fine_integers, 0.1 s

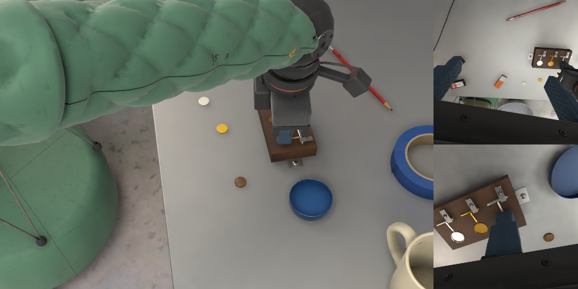R 711 -314 36, 0 0 -100, 0 -100 0, 0. L 758 -105 270, 0 0 -100, 0 -100 0, 110. Camera 646 -772 670, -4 57 -82, 100 1 -5
71058,-31408,3630,-31371,-5,-24,0,75816,-10533,27017,-31392,-9,36,11000

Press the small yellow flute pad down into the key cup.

71003,-31368,4103,-31380,-2,-30,0,75807,-10521,27035,-31389,6,51,11000
